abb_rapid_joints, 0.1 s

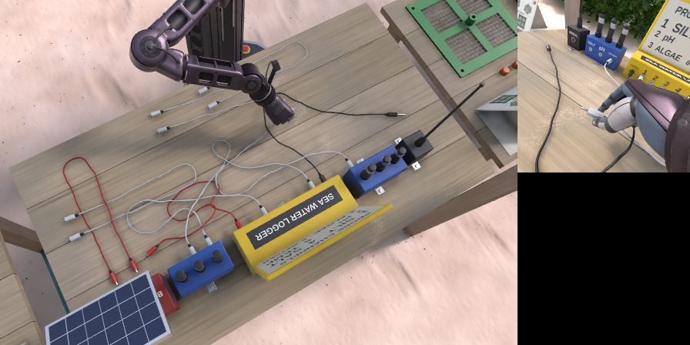R joints 93 105 -118 135 -137 38 -103, 352 -316 66, 12 36 -92, 94 -34 -1, 3, tips 13 26 105, 14 48 106, 6 37 55, -8 33 49, -18 33 44. Torso joints 638. Base. Camera 509 -885 1231, -11 30 -95, 86 51 6
MoveAbsJ [93.2,105.3,-118.2,134.9,-137.0,37.6,-102.6], vmax, fine, tool0;
g_MoveTo 3.3;
Set_thumb [12.8,26.2,105.0];
Set_index [13.6,47.7,105.6];
Set_middle [5.5,36.5,54.5];
Set_ring [-7.9,33.5,49.2];
Set_little [-17.5,32.7,44.4];
Set_torso [637.6];
Set_base [0.0,0.0,0.0];

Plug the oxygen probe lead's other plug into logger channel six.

MoveAbsJ [94.1,107.9,-113.0,133.2,-132.0,46.2,-96.6], vmax, fine, tool0;
g_MoveTo 0.0;
Set_thumb [13.8,40.2,100.0];
Set_index [15.5,34.7,100.6];
Set_middle [5.5,37.5,52.5];
Set_ring [-7.9,34.5,48.2];
Set_little [-17.4,33.7,44.1];
